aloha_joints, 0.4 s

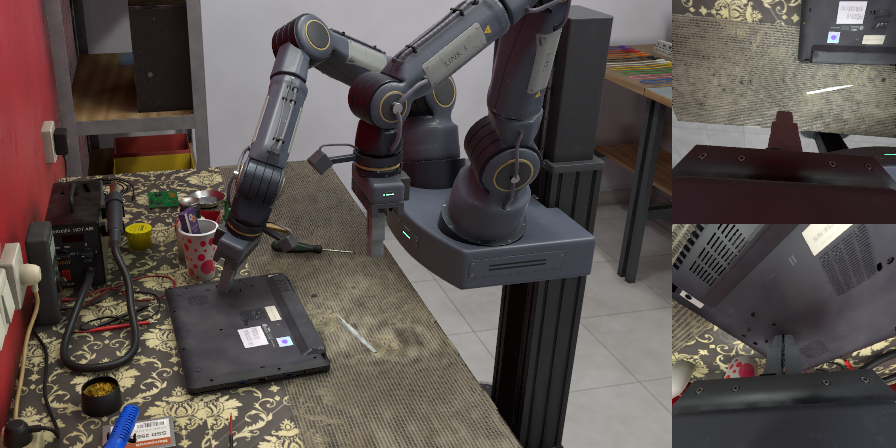R joints -27 74 13 73 -63 55 -75, 537 83 37, 29 -17 -94, 50 87 0, 2. L joints -3 3 -26 111 -20 59 -14, 340 384 233, 0 1 -100, 0 -100 -1, 0. Torso joints 499. Base. Camera 653 1405 747, -22 -89 -41, -97 24 1
[-0.049, 0.053, -0.456, 1.943, -0.355, 1.034, -0.242, 0.00, -0.472, 1.283, 0.227, 1.276, -1.098, 0.960, -1.302, 0.02, 0.499, 0.000, 0.000, 0.000]

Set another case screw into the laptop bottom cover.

[-0.049, 0.055, -0.457, 1.941, -0.354, 1.034, -0.243, 0.00, -0.471, 1.287, 0.227, 1.270, -1.096, 0.962, -1.305, 0.15, 0.499, 0.000, 0.000, 0.000]
